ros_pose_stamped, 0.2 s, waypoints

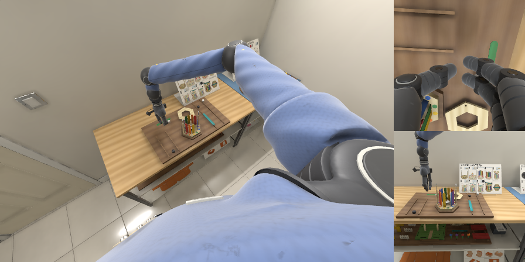R 787 -10 118, -1 0 -100, 96 26 -1, 8, tips 0 -16 176, 15 15 179, -15 15 178. Base. Head -20 55. Camera 126 -27 898, 53 -19 -82, -34 -94 0
pose: {position: {x: 0.7874, y: -0.0098, z: 0.1179}, orientation: {x: -0.607, y: -0.795, z: 0.002, w: 0.002}}
gripper: {position: 0.0080}
thumb: {thumb_x: 0.0000, thumb_y: -0.0156, thumb_z: 0.1762}
index: {index_x: 0.0152, index_y: 0.0149, index_z: 0.1785}
middle: {middle_x: -0.0152, middle_y: 0.0150, middle_z: 0.1785}
base: {forward: 0.0000, left: 0.0000, turn_left: 0.000}
head: {pan: -0.346, tilt: 0.962}

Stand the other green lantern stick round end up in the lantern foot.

pose: {position: {x: 0.8412, y: -0.0005, z: 0.0981}, orientation: {x: -0.606, y: -0.795, z: 0.004, w: -0.007}}
index: {index_x: 0.0152, index_y: 0.0151, index_z: 0.1781}
middle: {middle_x: -0.0152, middle_y: 0.0144, middle_z: 0.1787}
base: {forward: 0.0000, left: 0.0001, turn_left: 0.001}
head: {pan: -0.344, tilt: 0.961}
